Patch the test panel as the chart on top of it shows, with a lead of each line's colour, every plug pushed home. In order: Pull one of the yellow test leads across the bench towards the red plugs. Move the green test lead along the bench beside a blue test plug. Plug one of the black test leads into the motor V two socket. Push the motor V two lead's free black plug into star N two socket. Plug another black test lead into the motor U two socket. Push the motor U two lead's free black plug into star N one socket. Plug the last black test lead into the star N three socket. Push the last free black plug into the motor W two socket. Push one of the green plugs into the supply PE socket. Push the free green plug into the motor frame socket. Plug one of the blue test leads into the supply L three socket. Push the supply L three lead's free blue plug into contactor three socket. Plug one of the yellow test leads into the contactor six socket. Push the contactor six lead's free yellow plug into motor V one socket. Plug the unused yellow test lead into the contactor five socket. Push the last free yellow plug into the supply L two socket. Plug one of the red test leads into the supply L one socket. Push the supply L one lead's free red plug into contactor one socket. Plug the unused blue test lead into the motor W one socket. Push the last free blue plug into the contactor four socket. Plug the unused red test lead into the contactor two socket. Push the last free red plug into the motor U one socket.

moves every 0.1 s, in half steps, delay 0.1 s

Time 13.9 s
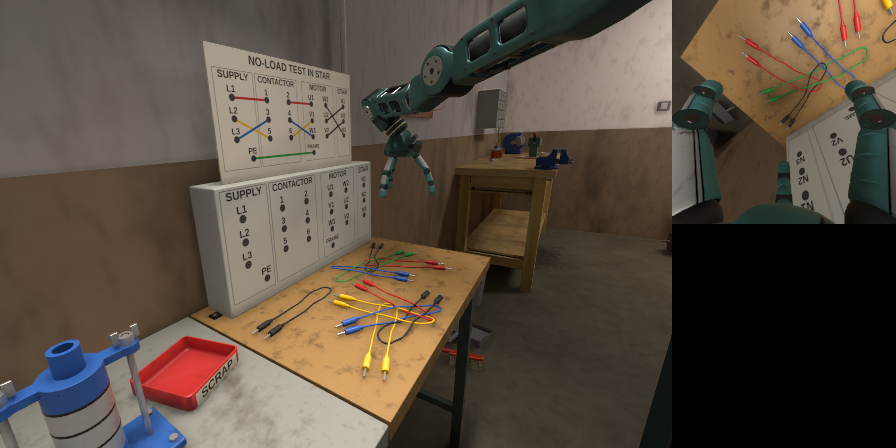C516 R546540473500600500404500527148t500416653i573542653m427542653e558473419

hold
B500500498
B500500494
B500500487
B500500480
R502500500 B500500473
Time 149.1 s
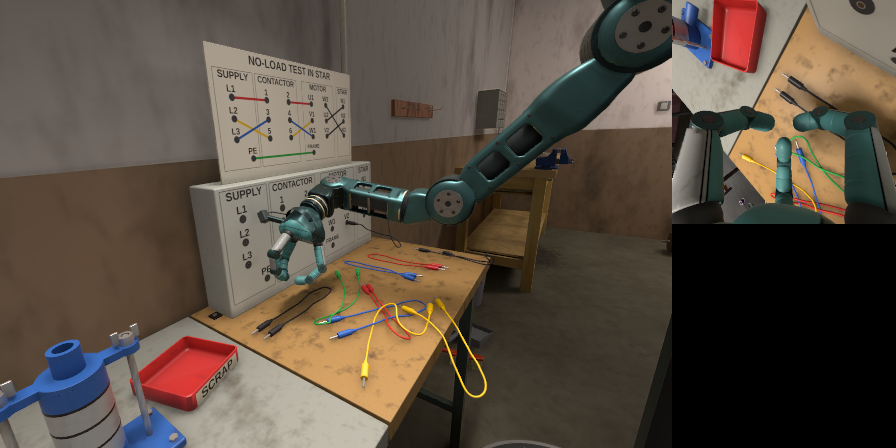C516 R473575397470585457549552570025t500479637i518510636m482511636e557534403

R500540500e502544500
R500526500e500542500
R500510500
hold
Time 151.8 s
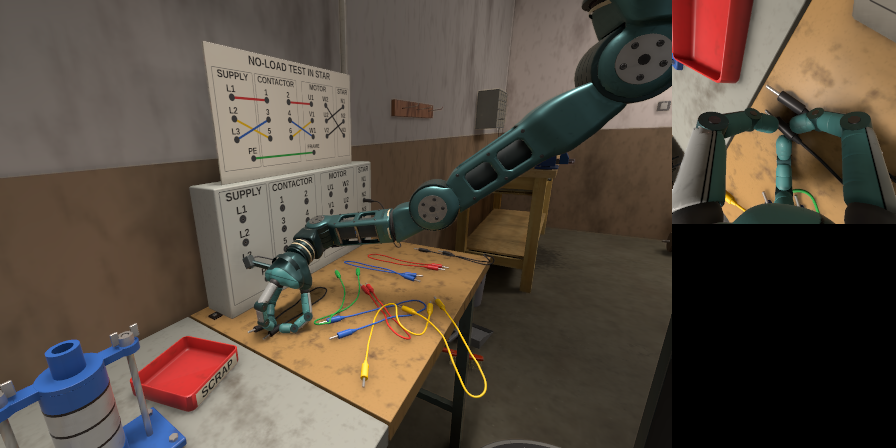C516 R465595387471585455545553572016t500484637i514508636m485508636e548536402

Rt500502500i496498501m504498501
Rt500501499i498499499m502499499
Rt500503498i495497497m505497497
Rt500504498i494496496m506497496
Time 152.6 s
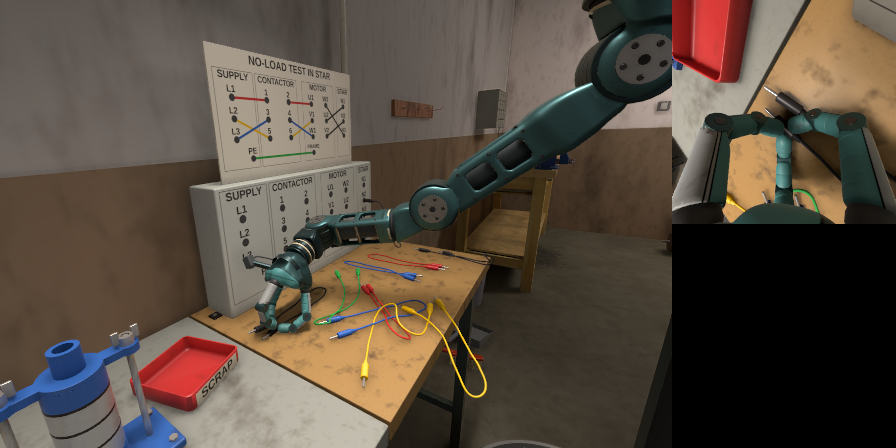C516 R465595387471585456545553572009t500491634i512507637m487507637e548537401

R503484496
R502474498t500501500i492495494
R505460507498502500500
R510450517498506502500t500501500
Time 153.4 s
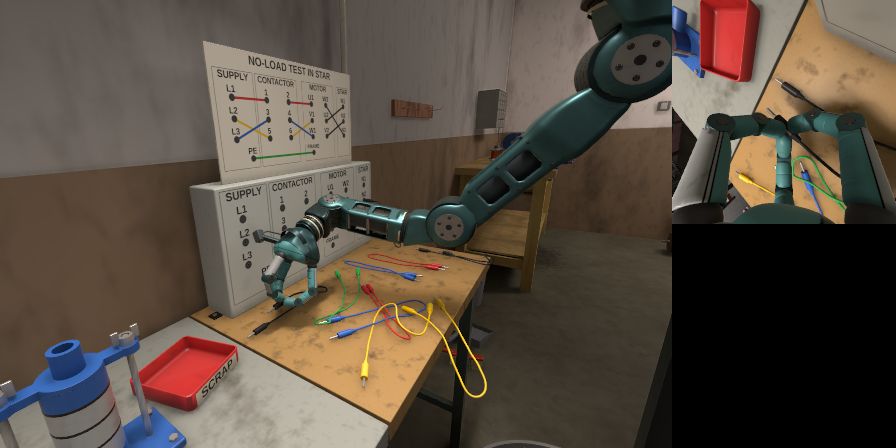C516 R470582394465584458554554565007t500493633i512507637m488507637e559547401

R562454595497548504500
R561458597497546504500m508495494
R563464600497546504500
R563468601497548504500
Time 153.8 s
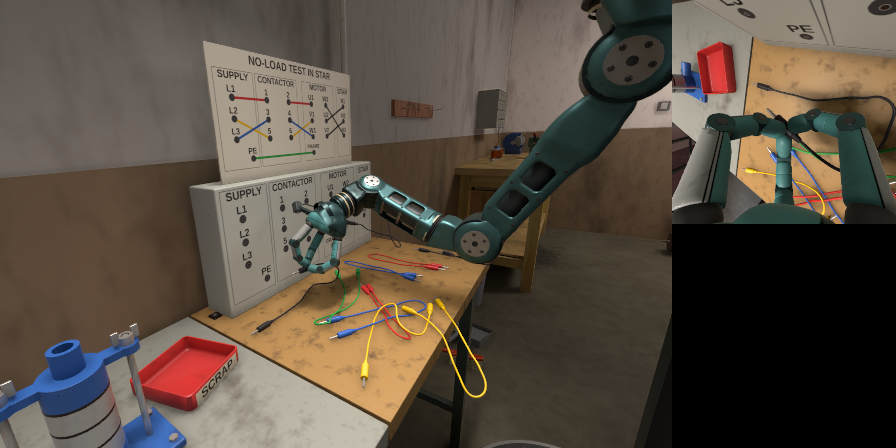C516 R482572414451582471570557543007t500493633i512507637m488507637e573555402

R563470601498548502500
R561472601500546502500
R559472603501546504500
R559476603501548504500
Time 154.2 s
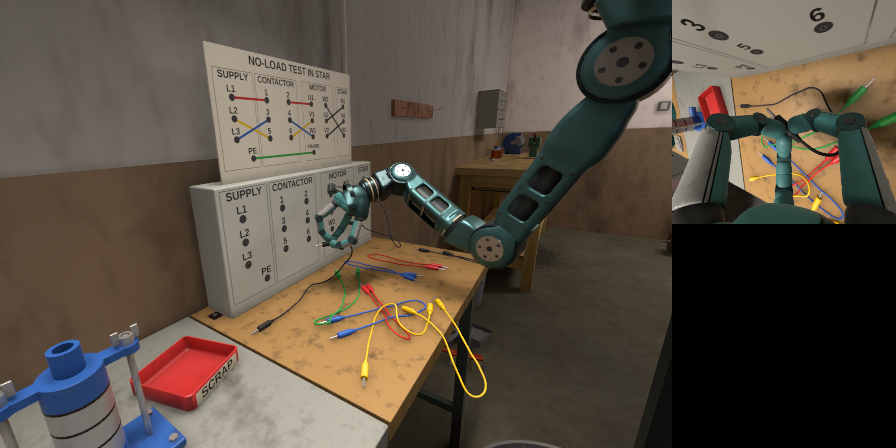C516 R495565435442581487579559516007t500493633i512507637m488507637e583559403

R556476605499548504500
R556478605499548504500
R554480604502550502500
R550482606504552503500
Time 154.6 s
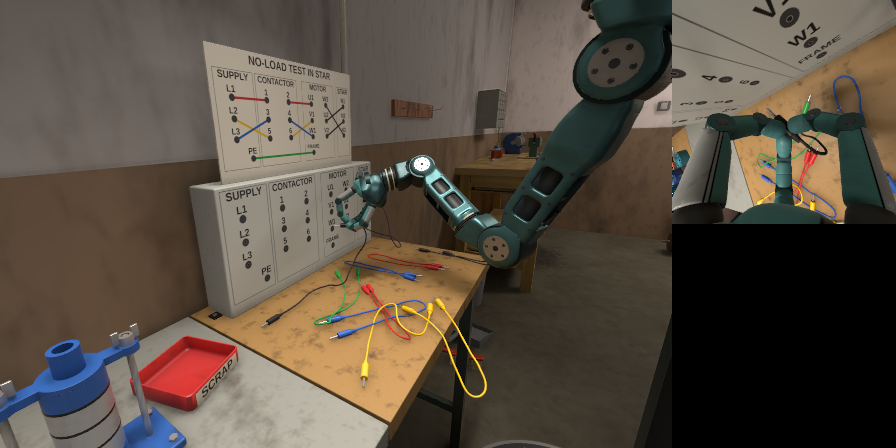C516 R507560457439579507578562489007t500493633i512507637m488507637e588559405

R542486607504552503500
R532488605503550505500
R514496587502542502500
R496502562502530502500
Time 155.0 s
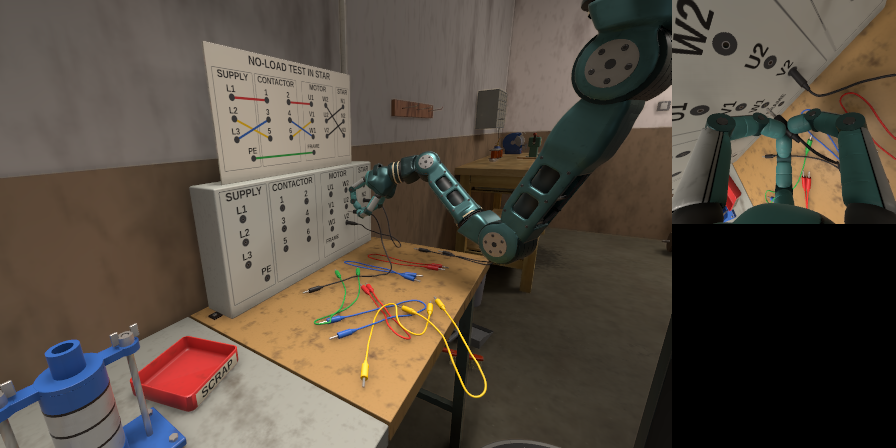C516 R516557480444577530568564463007t500493633i512507637m488507637e589558408

R490504531502514500500
R494502511
hold
hold
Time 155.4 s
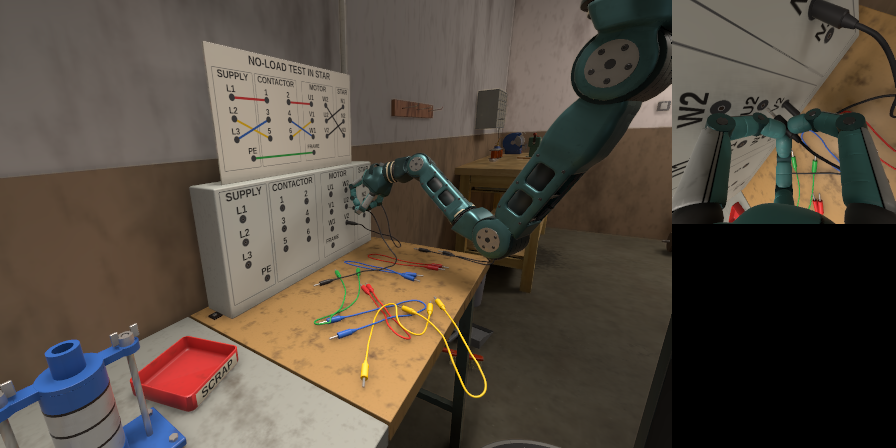C516 R515557488448576538562565455007t500493633i512507637m488507637e587557410

hold
hold
hold
R496498499497498492500
R492498501492496483500
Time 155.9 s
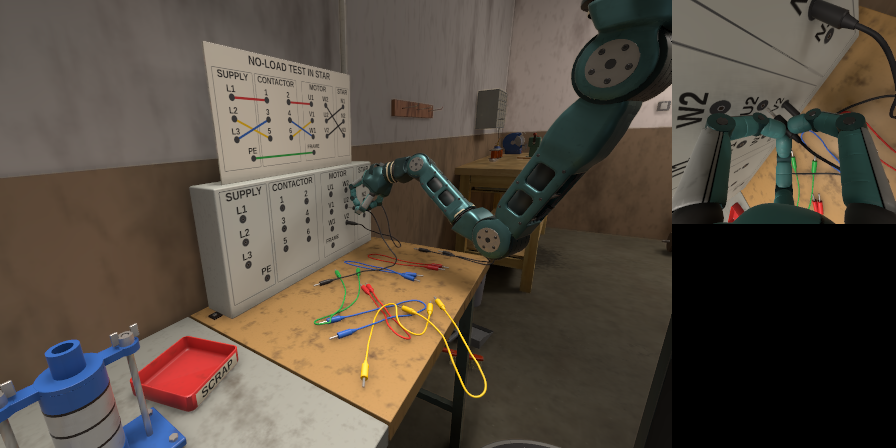C516 R516557488448576538562565455007t500493633i512507637m488507637e587557410

R492496503
R494500503
R496502501
R494500503
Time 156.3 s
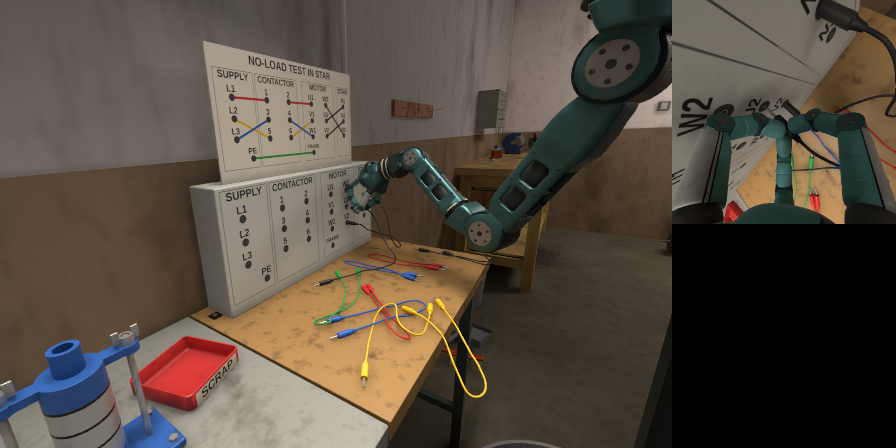C516 R514557489453581534567558454007t500493633i512507637m488507637e584554413

R494498503
R495498503
Rt500500501
hold
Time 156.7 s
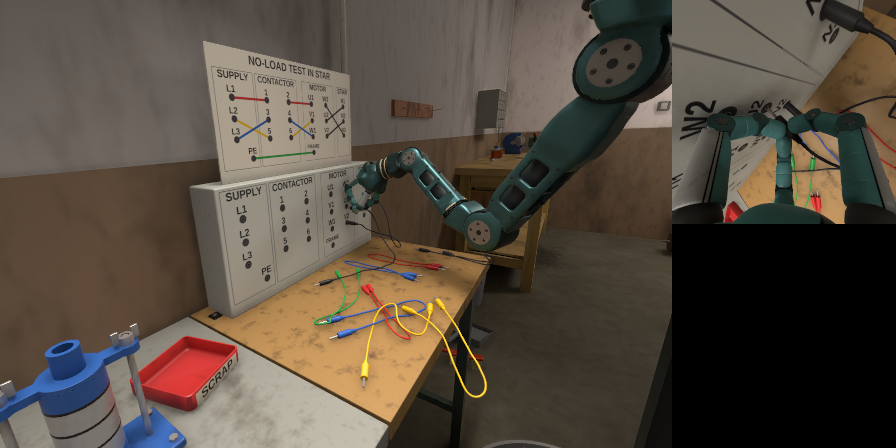C516 R513557489453581534567558454007t500493633i512507637m488507637e584554414

hold
hold
hold
hold
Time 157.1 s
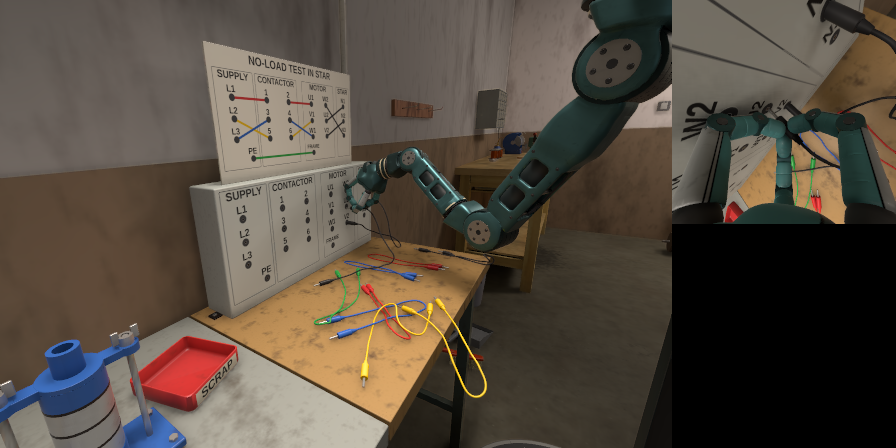C516 R513557489453581534567558454007t500492633i512507637m488507637e584554414

R502500498
R505500497
R504498499t500501500
R502496500
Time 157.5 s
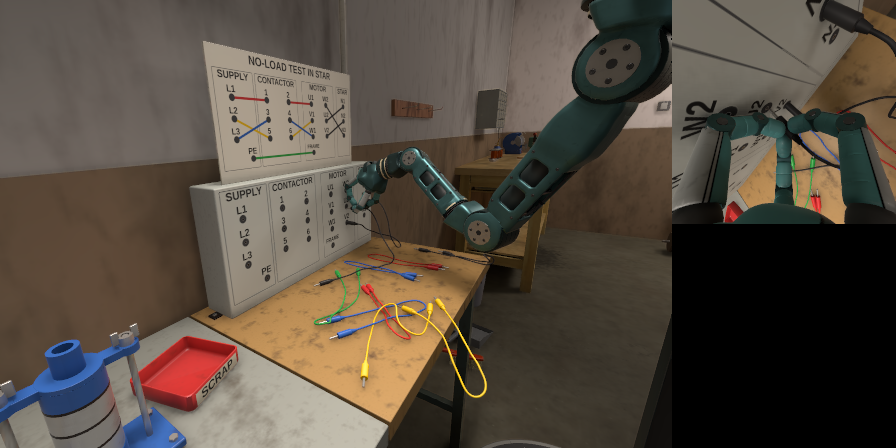C516 R514557489453581534567558454007t500492634i512507637m488507637e584554414

hold
R498498502
hold
R495500503
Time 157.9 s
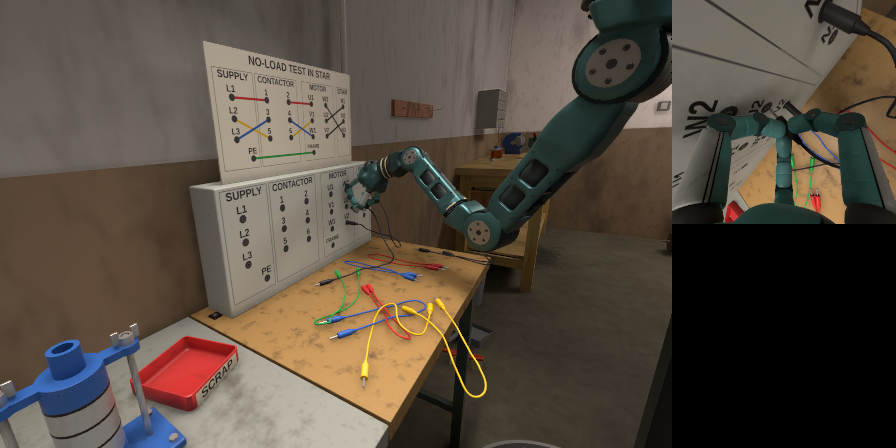C516 R514556489453581534567558454007t500493634i512507637m488507637e584554414

Rm508496495
R496500501
R496500501
hold
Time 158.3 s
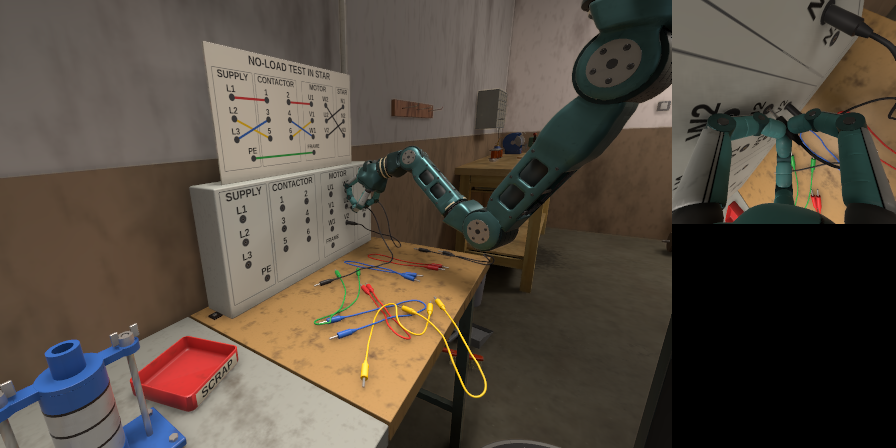C516 R513556490453581534567558454007t500493633i512507637m488507637e583554415

hold
Ri491496494
Ri491496494m509496494
hold
hold
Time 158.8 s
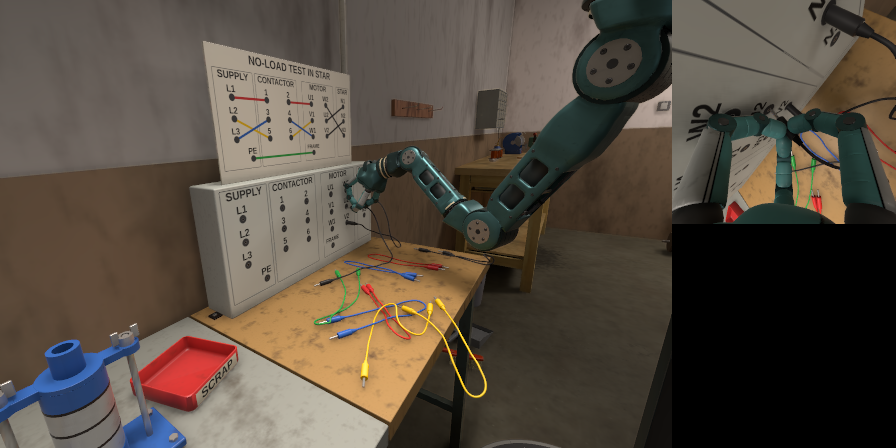C516 R513556490453581535567559454006t500493633i512507637m488507637e583554414

R500500500
R502498498
R504496501
R504492501i491496494m509496494
R502494502i491496494m509496494
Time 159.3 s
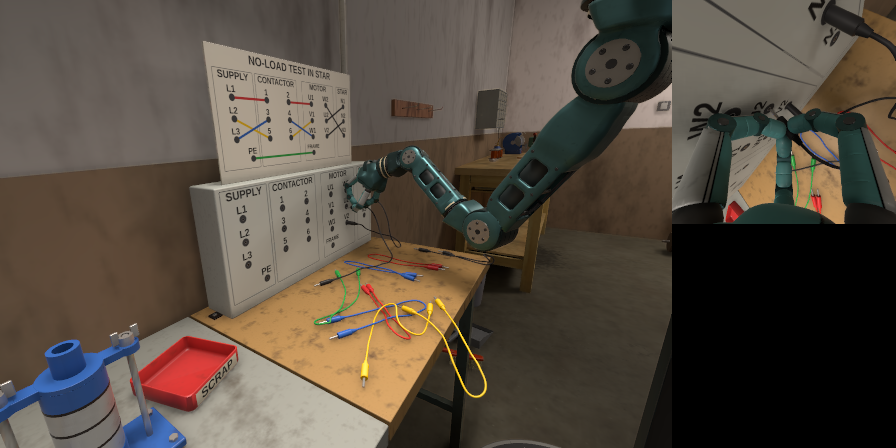C516 R514556490453581534567558454006t500493633i512507637m488507637e583554415

R498498502i491496494m509496494
R496500501i491496494m509496494
R496500501i491496494m509496494
R495500503i491496494m509496494
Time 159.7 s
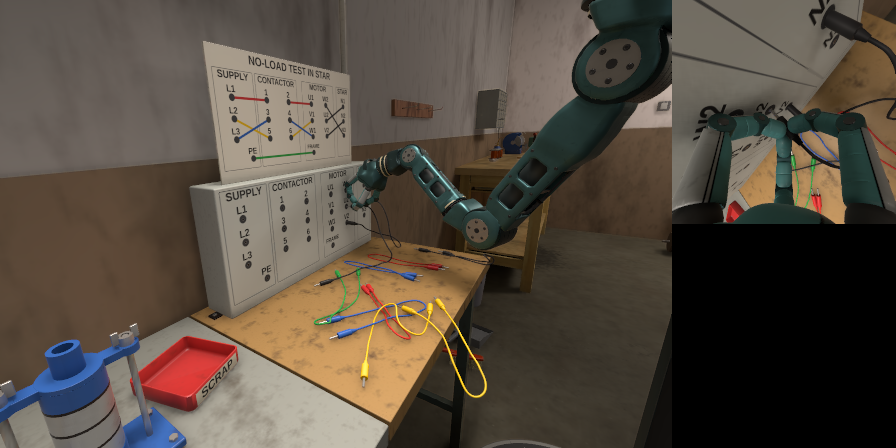C516 R514555490453581534567558454006t500493633i512507637m488507637e583553415

R495500503i491496494m509497494
R495500503t500499500i491496493m509497494
Ri491496493m509497494
Ri491496493m509497494
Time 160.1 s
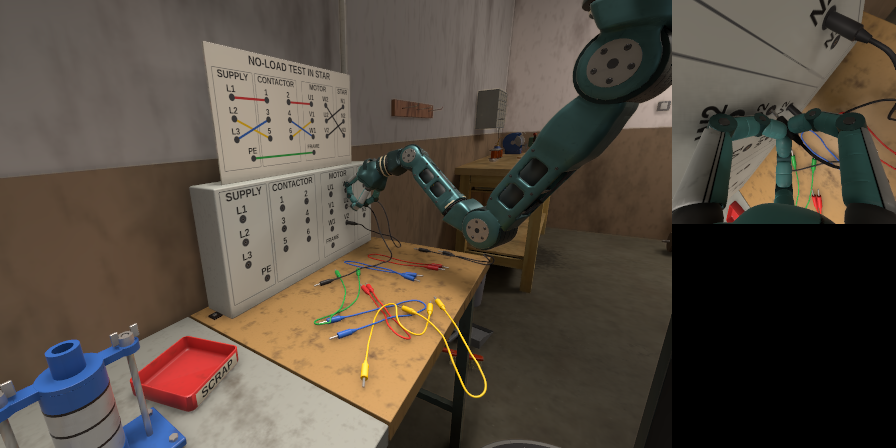C516 R513555490452581535567559455006t500494633i512507638m488507637e583553415

R495500503t500498501i491496493m509497494
Ri491496493m509497494
Ri491496494m509497494
Rt500498502i491496494m509497494
Ri491497494m509497494
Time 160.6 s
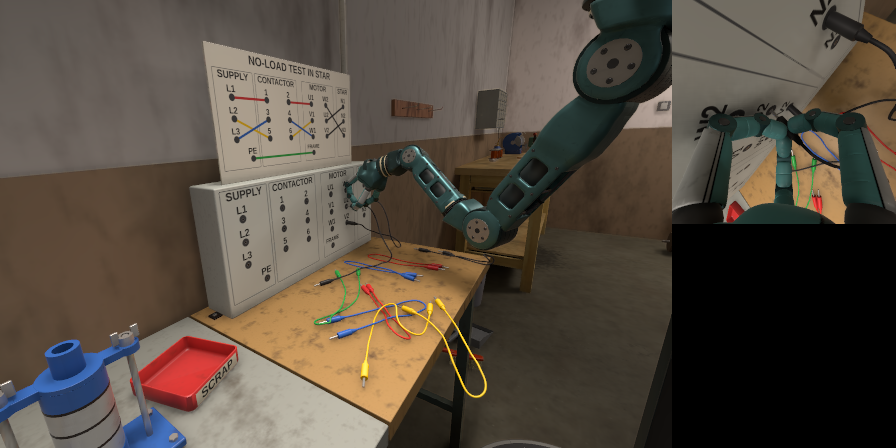C516 R513555490452581535567559455006t500494632i512507637m488507637e583553415

R498500500i491497494m509497494
R500502498500500500500i491497493m509497494
R501504496i490496493m509497494
R500504498i490496493m509497494
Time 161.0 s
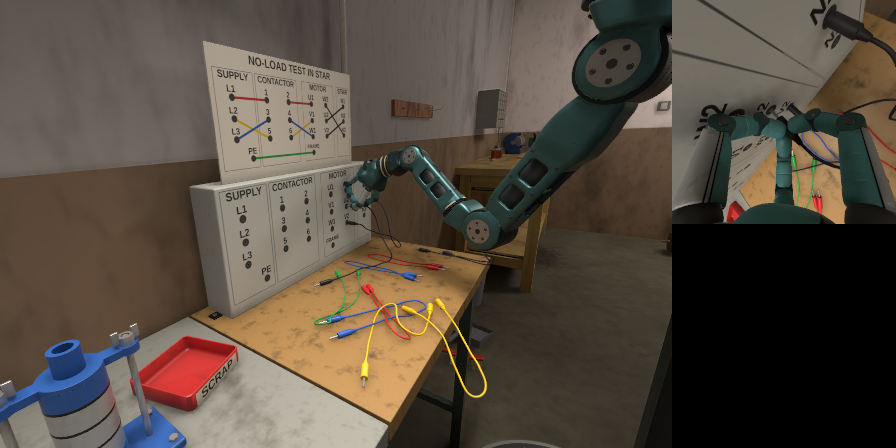C516 R513555490452580535566560455007t500492634i512507637m488507637e584554414

Ri491497494m509497494
R498500502i491497494m509497494
Rt500501500i491497494m509497494
R495500503i491497494m509497494
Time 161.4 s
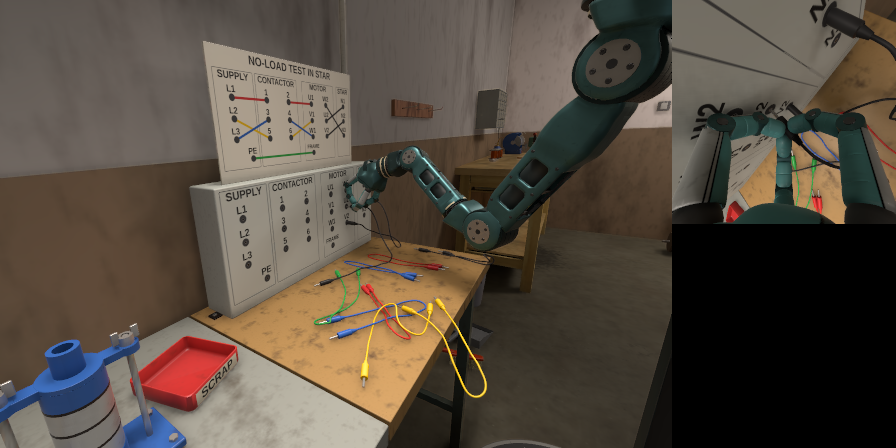C516 R513555490452581535567559455007t500492634i512507637m488507637e584554414

Ri491497494m509497494
R493502505i491497494m509497494
Ri491497494m509497494
Ri491497494m509497494
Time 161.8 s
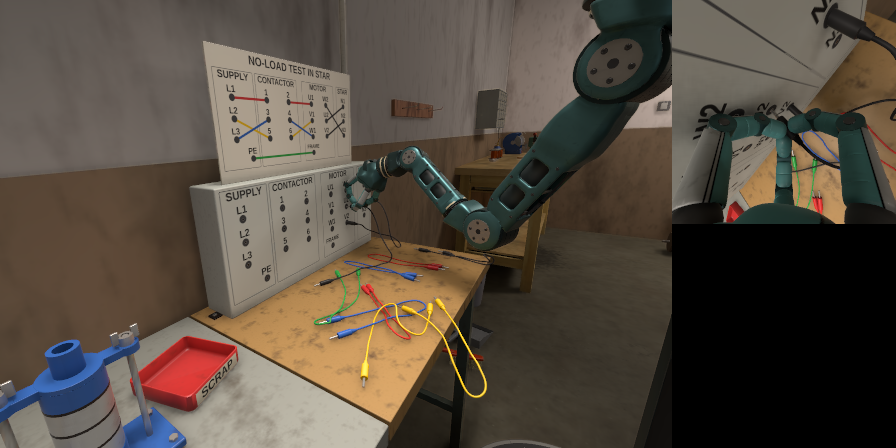C516 R513555490452580535566560455006t500494633i512507638m488507637e583554415

R495502503t500499501i490496493m509497494
Ri490496493m509497494
Ri490496493m509497494
Rt500498501i490497493m509497494
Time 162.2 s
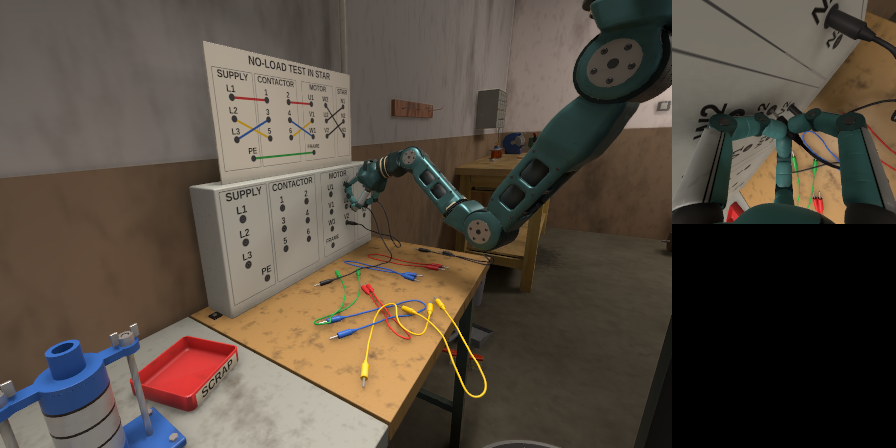C516 R513555490451580536566560455006t500494633i512507638m488507637e584554414

Ri490497493m509498494
Ri490497493m509497494
Ri490496493m510497494
R495502503502502502500t500501499i486495490m513496491
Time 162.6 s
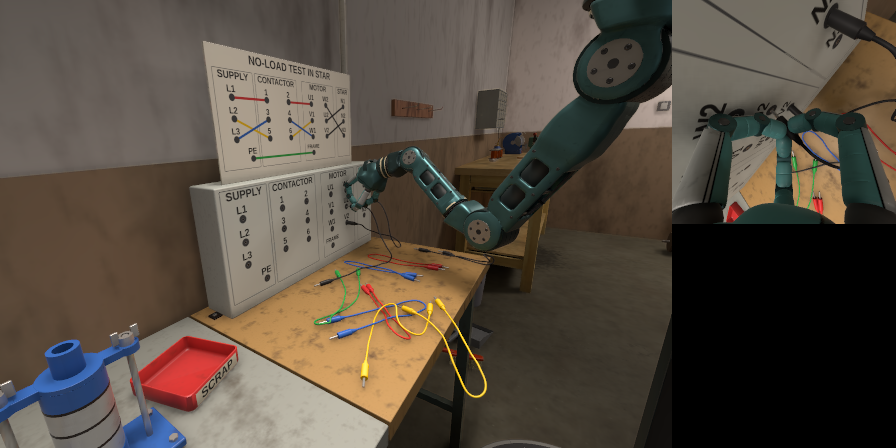C516 R513555490451580536566560455006t500494633i512507638m488507637e584554414

R496506501508502513500t500506495i480491483m519492484
R496508499513502520500t500508494i478490480m521491481
R498506500513502520500t500506496i478490480m522491481
R500500500512502516500t500502500i477489479m522491480
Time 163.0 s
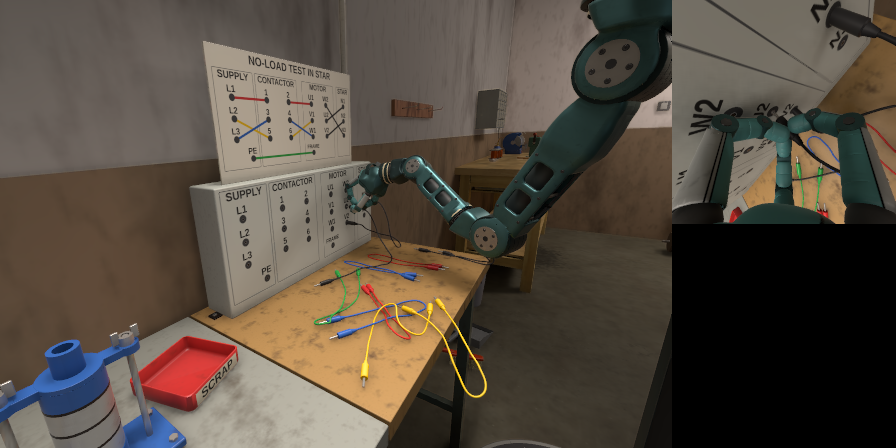C516 R512556490443571542558571459002t500499627i512507638m488507637e587557409

R500498500510500514500t500500503i477489478m522491480
R500498500510500516500t500499504i476489478m522491480
R500500500510500516500i476489477m522491480
Rt500499504i476489477m523491480
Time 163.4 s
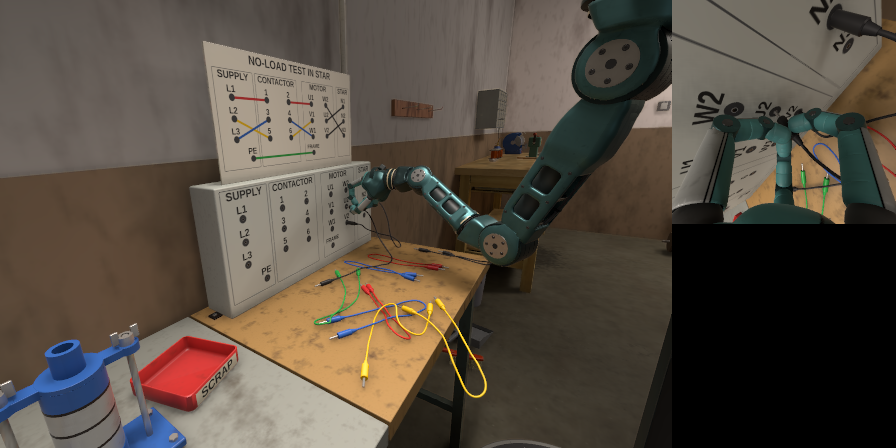C516 R512556490437563546551578464003t500499628i513507638m488507637e589559406

R498498502500500500500i476489476m523491479
R498498502497500494500i475489476m523491479
R498498502497500495500i476490476m523491479
Ri476490476m523492479
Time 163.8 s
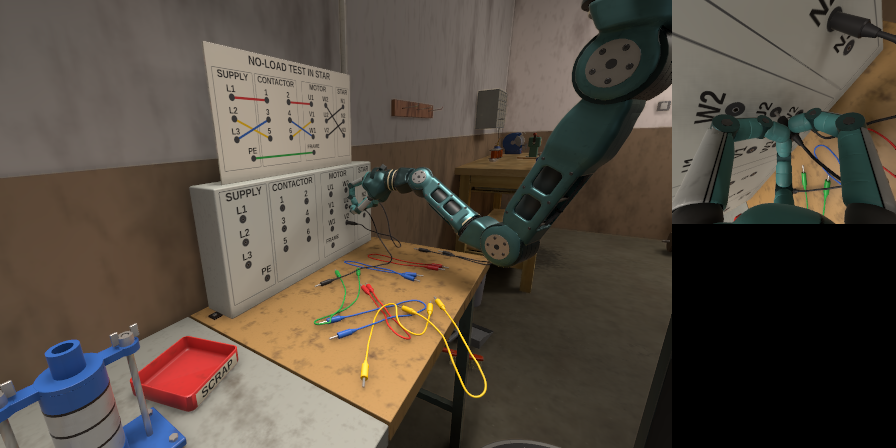C516 R512556490438563547551578464003t500498630i513507638m488507637e590559406

Rt500500503i476490476m523492479
Ri475490475m523492479
Ri475490475m523492479
Rt500500503i476490476m523492479
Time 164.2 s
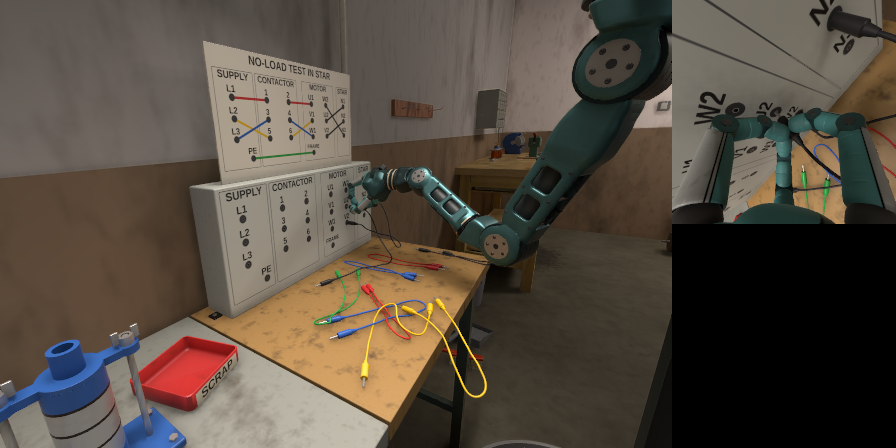C516 R512556490438563546551578464004t500497630i513507638m488507637e590559406

Ri476490476m523492479
Rt500503500i472487468m526490474
Rt500504499i471487467m527489473
Ri471487467m527489473
Ri471487467m527489472
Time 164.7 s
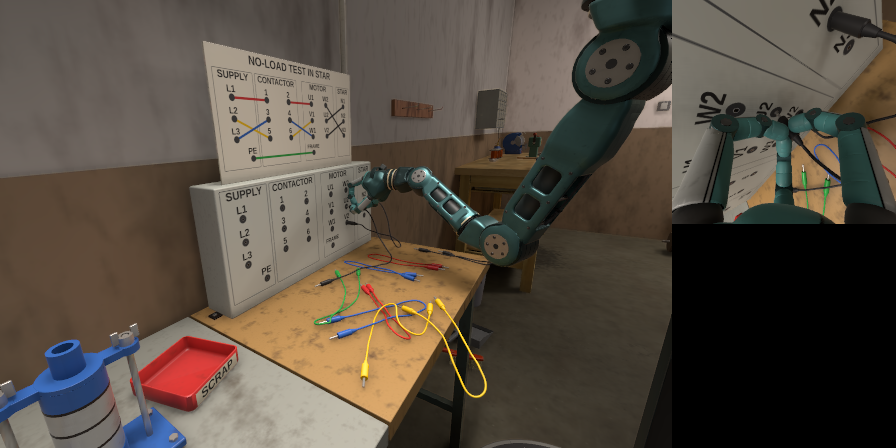C516 R512556490438563546551578464004t500496631i513507638m488507637e590559406

R498500502i472487468m527489472
Rt500504500i472487468m527490472
R496500501t500503500i472487468m527490472
R494502503t500503501i471487468m527490473
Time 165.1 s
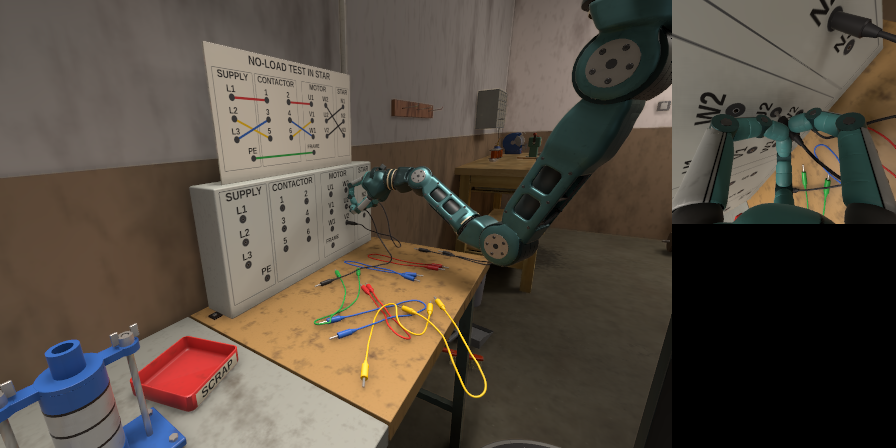C516 R512556490438563546551578464004t500497631i513507638m489507637e590559406

Ri471487468m527490473
R494500503i471487467m527490472
R494500503i471487467m527490472
Rt500502501i471487466m527490472
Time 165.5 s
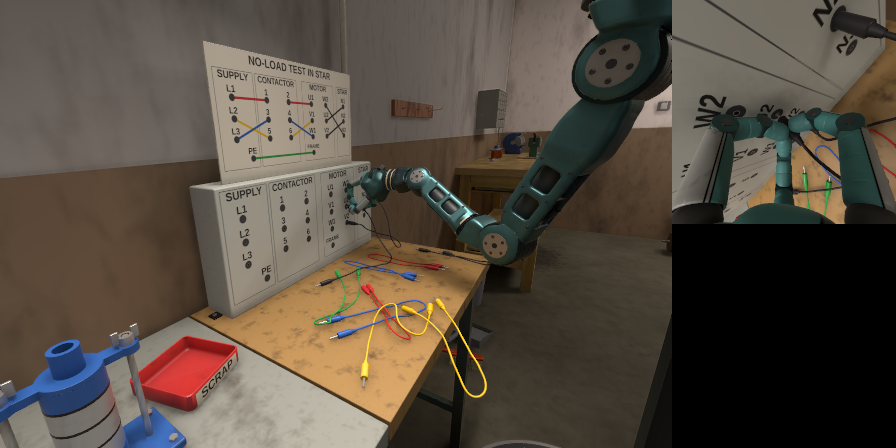C516 R511556491438563546551578464004t500497631i513507638m489507637e589559407

R496498501t500502502i471487467m527490473
Ri471487467m527490472
R498500502i471487466m527490472
Ri471487466m528490472
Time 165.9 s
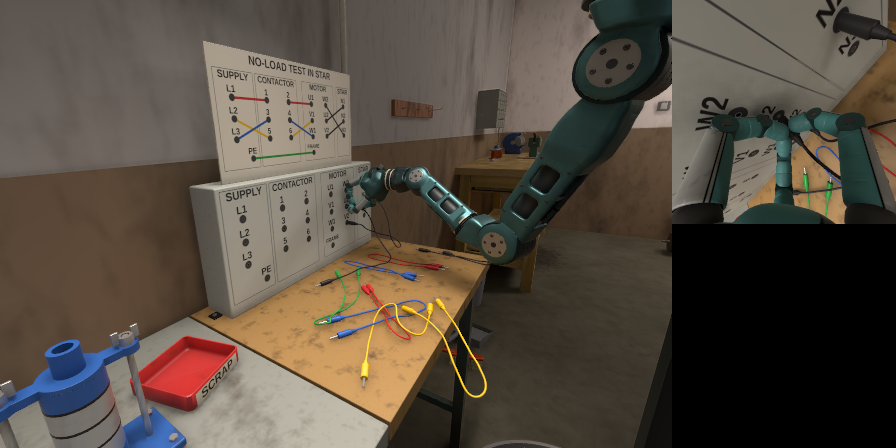C516 R511556491438563546551578464004t500497631i513507638m489507637e589559407

Rt500501502i471487466m528490472
Ri471487466m528490472
Ri471487466m528490472
Ri471488465m528490472
Ri475488474m523490478
Rt500501500i488495491m511497493
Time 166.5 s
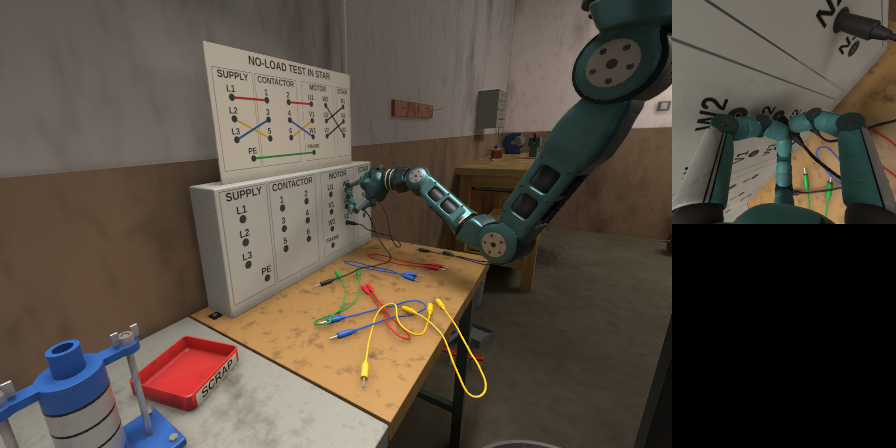C516 R511556491438563546551578464005t500496632i513507638m489507637e589559407

R500500500t500499500i500500501m500500501
Ri501501500m499501500
Rt500498500i502501500m498501500
Rt500497500i503501499m498501499
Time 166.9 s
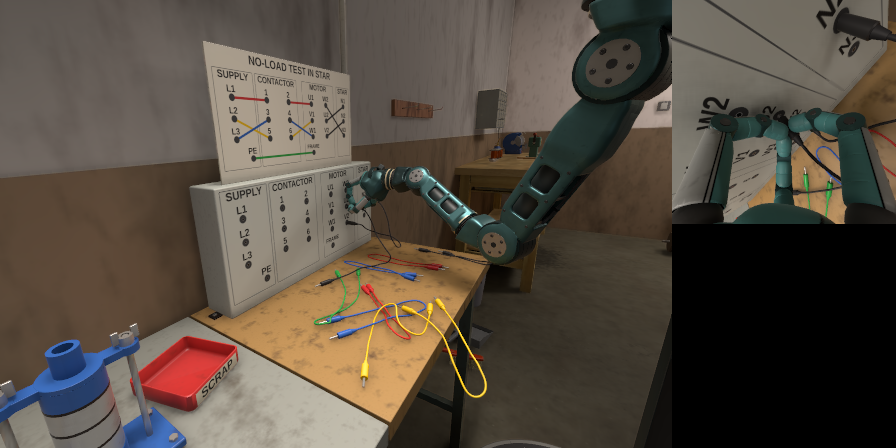C516 R511556491437563546551578464006t500495632i513508639m488507637e589559407

Rt500493501i505503500m496503500
Rt500491503i503502499
Rt500491504i501500499m498501500
Rt500493504
